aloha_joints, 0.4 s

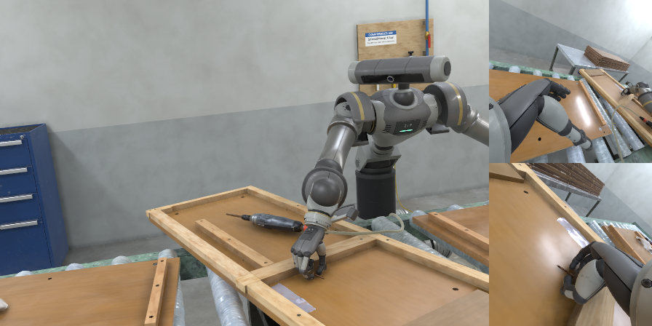R joints 99 34 -12 41 9 -68 43, 862 -547 795, 11 7 -99, 54 -84 0, 6, tips 15 26 90, 15 53 92, 5 37 63, -8 34 56, -18 32 50. L joints 62 49 3 132 84 -74 72, 612 156 996, -7 -88 -46, -99 1 13, 81, tips 13 10 103, 18 -89 104, 3 -89 105, -11 -90 102, -24 -88 86. Torso joints 87. Camera 1829 -849 1304, -96 16 -22, 18 98 -9
[1.087, 0.850, 0.061, 2.309, 1.472, -1.284, 1.261, 1.00, 0.013, 0.010, 0.103, 0.018, -0.089, 0.104, 0.003, -0.089, 0.105, -0.011, -0.090, 0.102, -0.024, -0.088, 0.086, 1.728, 0.592, -0.214, 0.720, 0.158, -1.193, 0.759, 0.08, 0.015, 0.026, 0.090, 0.015, 0.053, 0.092, 0.005, 0.037, 0.063, -0.008, 0.034, 0.056, -0.018, 0.032, 0.050, 0.087]

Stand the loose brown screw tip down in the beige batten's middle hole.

[1.088, 0.849, 0.060, 2.309, 1.472, -1.284, 1.262, 1.00, 0.013, 0.010, 0.103, 0.018, -0.089, 0.104, 0.003, -0.089, 0.105, -0.011, -0.090, 0.102, -0.024, -0.088, 0.086, 1.728, 0.592, -0.214, 0.719, 0.158, -1.192, 0.759, 0.00, 0.015, 0.032, 0.090, 0.016, 0.048, 0.092, 0.005, 0.038, 0.062, -0.009, 0.034, 0.056, -0.018, 0.032, 0.050, 0.087]
